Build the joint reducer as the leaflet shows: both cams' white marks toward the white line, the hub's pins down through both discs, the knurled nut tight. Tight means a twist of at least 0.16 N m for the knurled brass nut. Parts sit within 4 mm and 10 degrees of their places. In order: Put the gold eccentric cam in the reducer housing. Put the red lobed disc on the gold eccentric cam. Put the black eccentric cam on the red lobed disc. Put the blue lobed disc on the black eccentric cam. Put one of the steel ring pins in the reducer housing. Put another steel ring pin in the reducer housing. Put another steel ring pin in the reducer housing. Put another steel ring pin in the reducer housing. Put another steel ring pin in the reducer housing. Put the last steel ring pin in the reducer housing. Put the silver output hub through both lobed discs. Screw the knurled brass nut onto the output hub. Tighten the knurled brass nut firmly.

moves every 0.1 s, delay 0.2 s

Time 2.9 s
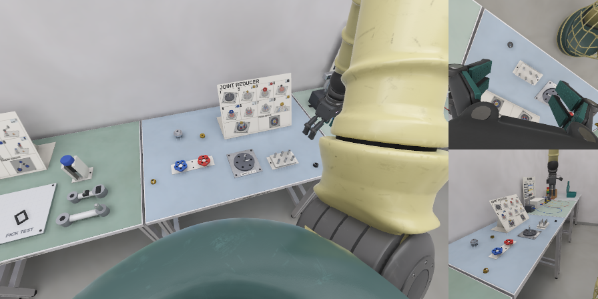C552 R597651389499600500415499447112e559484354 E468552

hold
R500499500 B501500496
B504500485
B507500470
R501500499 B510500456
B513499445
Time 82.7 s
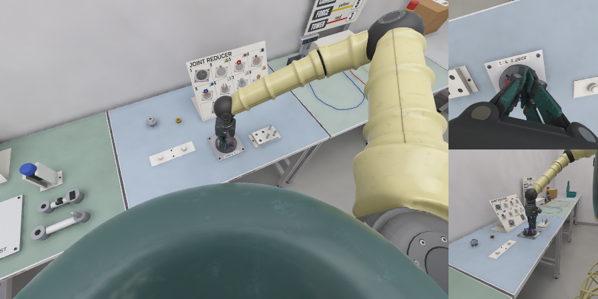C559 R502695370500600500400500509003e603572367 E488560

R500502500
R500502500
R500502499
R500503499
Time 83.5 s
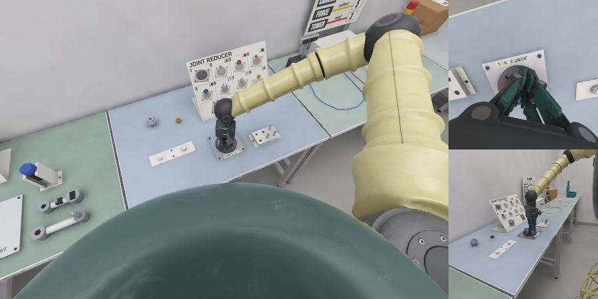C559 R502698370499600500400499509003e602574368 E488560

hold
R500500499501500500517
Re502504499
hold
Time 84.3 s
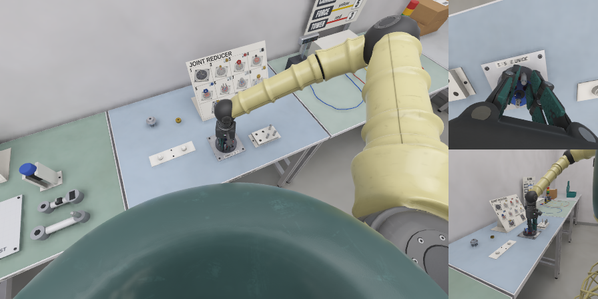C559 R502698370499600501400499509023e603575367 E488560

hold
R500490500
R500480500499500499500
R500476500
R503478501
R516484505500498500500
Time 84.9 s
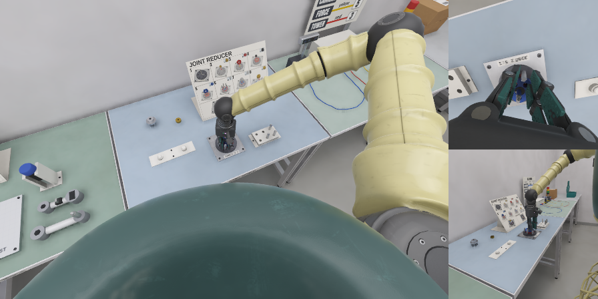C559 R502694370500600500400500509023e603572367 E488560

R529490510500495500500e530493486
R540494512500493500500
R546496514500491500500
R548498516500490500500
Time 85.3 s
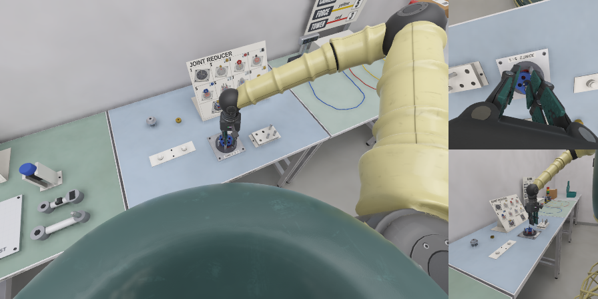C559 R509687373500600500400500506023e611567364 E488559

R548500515499490500500
R548501515499490500500e534500476
R548504515500490499500e533502476
R547507515501491499500
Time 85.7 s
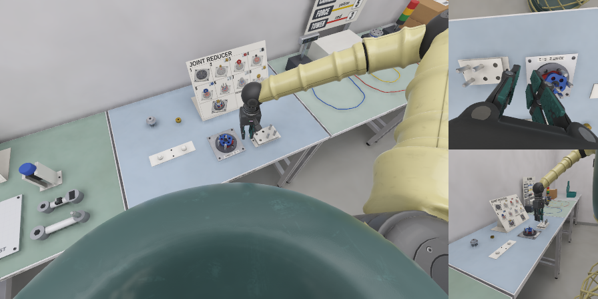C559 R529686379499600500400499491023e627564354 E488560

R543510514500492500500
R531513510500494500500
R519517506
R508519502500499499500
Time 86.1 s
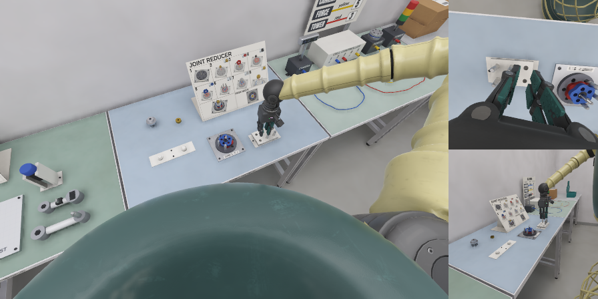C559 R549690386499600500403499478023e640565344 E488560

R502518501
R499512500
R499506500501500500500
hold
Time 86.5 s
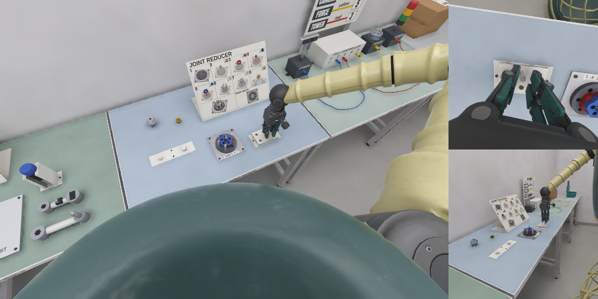C559 R554698387500600499403500475023e640568344 E488560

R500500499
hold
hold
R499500499500500500477
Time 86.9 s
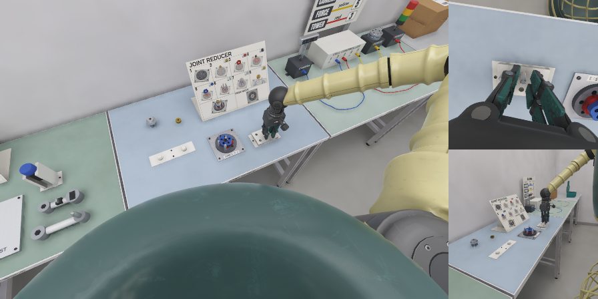C559 R554699387500600500403500475023e640569345 E488560

hold
hold
hold
R500493500
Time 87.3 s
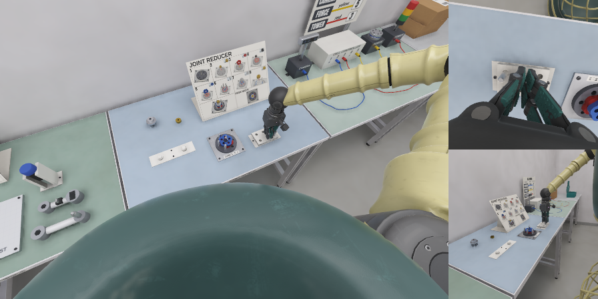C559 R554699387500600500403500475004e640569344 E488560

R500483500e506496494
R493476500500501500500
R482473500500504500500
R468475502500506499500
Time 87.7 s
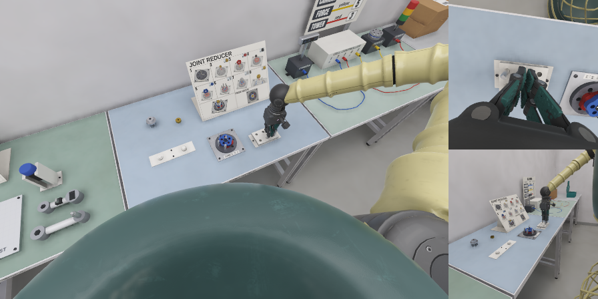C559 R554694387500600500403500475003e641567343 E488559

R456481503500508499500
R449487503500510500500e465496527
R448492503500511500500e463501527
R448495502500511501500
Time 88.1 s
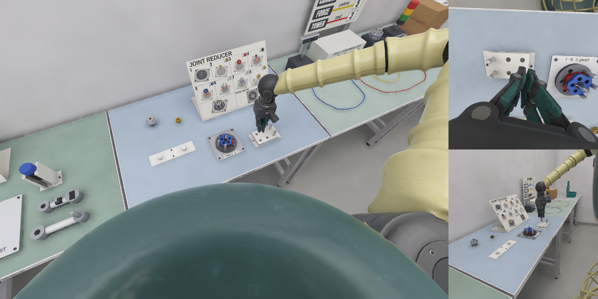C559 R539685388501600500401501485003e635563348 E488560

R447498503500511501500
R449501503500510500500
R452504502500509500500
R463508502501506501500e469511515
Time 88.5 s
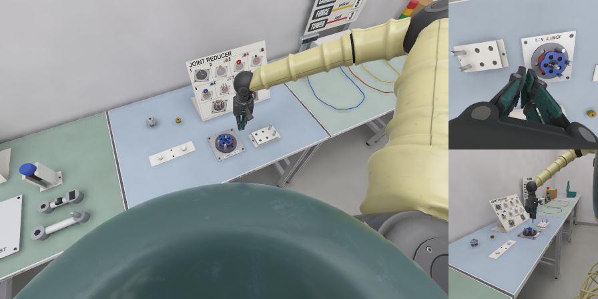C559 R517684389500600500400500501003e618563360 E488560

R479513501501503501500
R493517500
R499518500
R500516500500500500500
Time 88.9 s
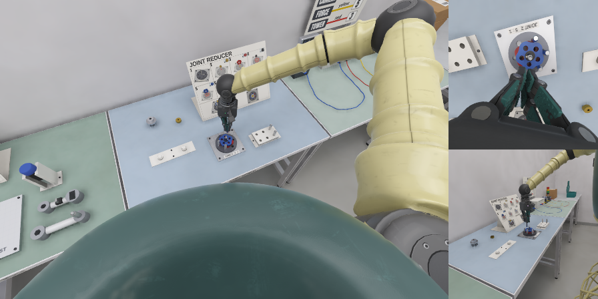C559 R504688390500600500400500509003e604567367 E488560

R499509500
hold
R500500499
hold
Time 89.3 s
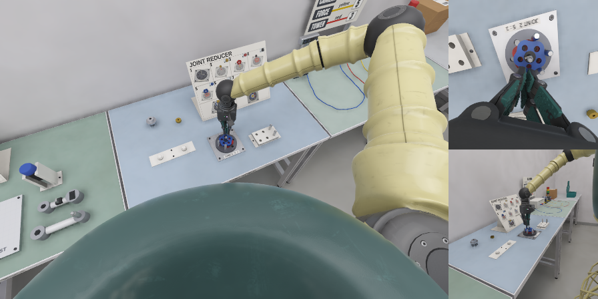C559 R503694390500600500400500509003e602570368 E488560

hold
R500500500
hold
hold
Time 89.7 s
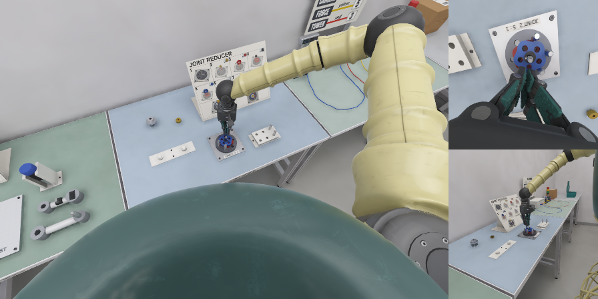C559 R503694390500600500400500509003e601570368 E488560

hold
R501500500
hold
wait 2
R499500499
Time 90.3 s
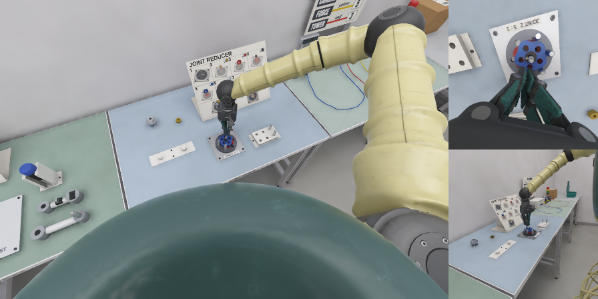C559 R504694390500600500400500509003e602570368 E488560

R499502497
R500503497500500501500
R500503498
R500503500
R500503500
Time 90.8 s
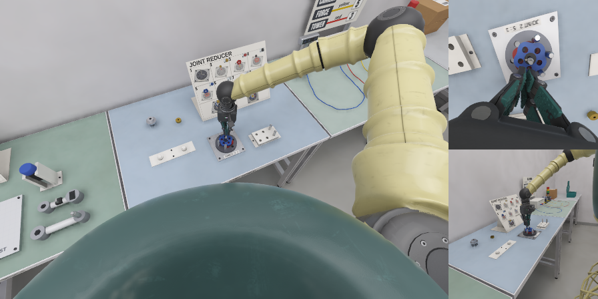C559 R504695389500600500400500509003e602571368 E488560

R499502500
R500502499
R500503499
R500503500
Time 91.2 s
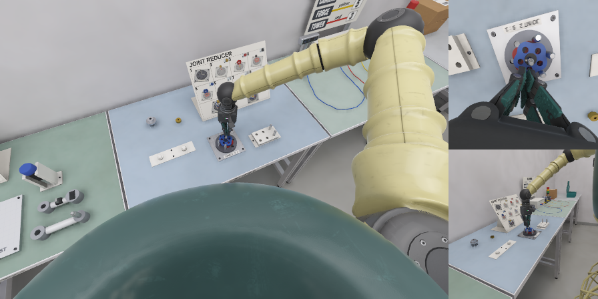C559 R504696389499600500400499509003e602572368 E488560

R500504500500500499500
R500504500
R501504500
hold
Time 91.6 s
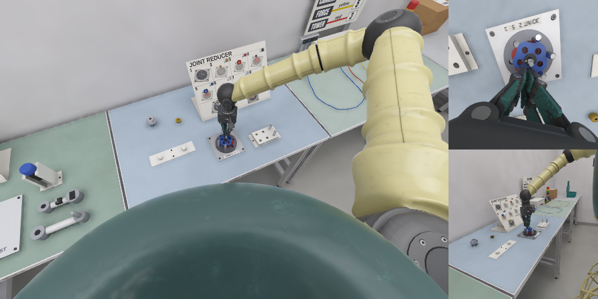C559 R504697389499600500400499509003e601572368 E488560

hold
hold
R500500500500500499517
hold
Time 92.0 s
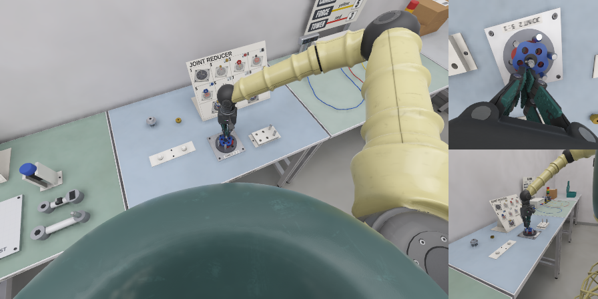C559 R504698389499600500400499509003e601573368 E488560

hold
R500500500500500500500
hold
hold
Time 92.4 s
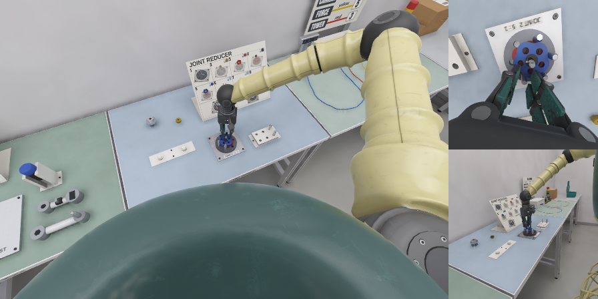C559 R504698389500600500400500509023e601573368 E488560

hold
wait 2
R500490500
R500480499
R501476500
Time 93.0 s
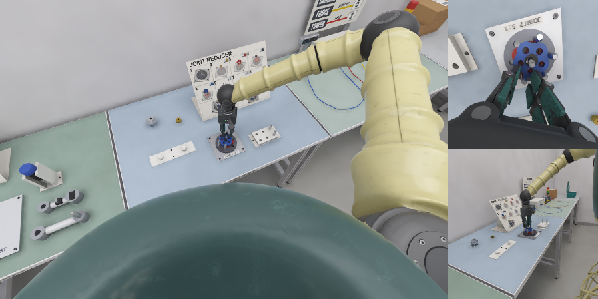C559 R504698389500600500400500509023e601573368 E488560

R505479500499499499500e509490496
R517484504500497499500e518492492
R530490506500496500500
R542494507500494500500
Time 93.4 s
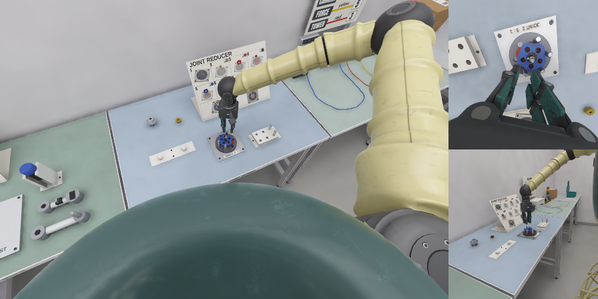C559 R506689390500600500400500508023e604568367 E488560

R548496509499491500500
R550499510499490500500
R550500510500490500500e539500476
R550502509500490500500e536502476
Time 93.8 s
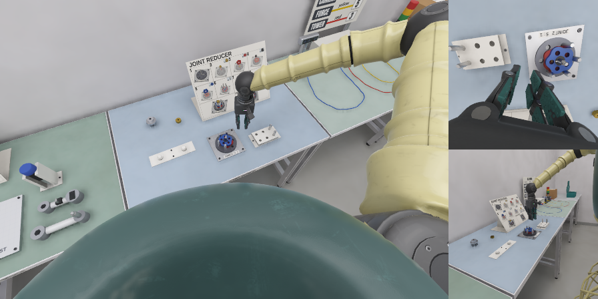C559 R524687393500600500400500497023e617565360 E488560

R550504509500490499500e531502478
R549506510500491499500
R545509509500492500500
R534514506500494500500
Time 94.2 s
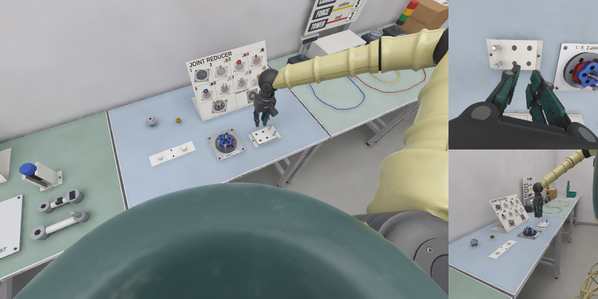C559 R546688398500600500402500482023e632565350 E488560

R521517503500497499500
R509519501
R502518501
R499512500
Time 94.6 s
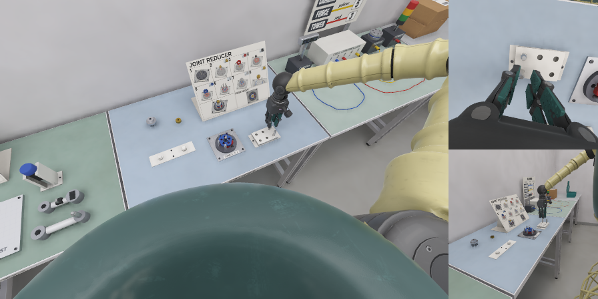C559 R558694400500600500403500475023e639567344 E488560

R499506499501499500500
hold
R499500500500500500500
hold
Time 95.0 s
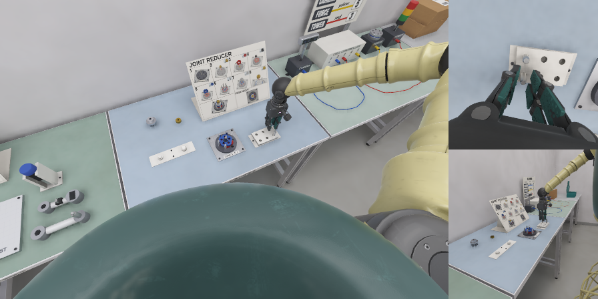C559 R559699400500600500403500474023e638570346 E488560

hold
hold
hold
hold
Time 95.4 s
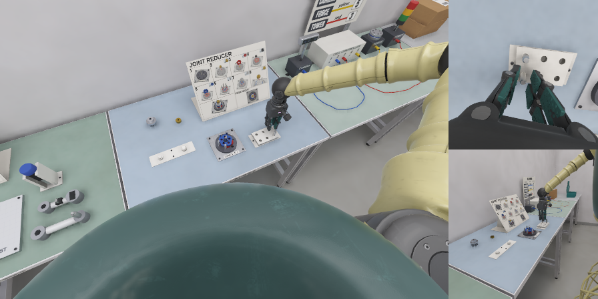C559 R559699400500600500403500475023e638570346 E488560

R499499499
hold
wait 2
R500499500500500500477
hold
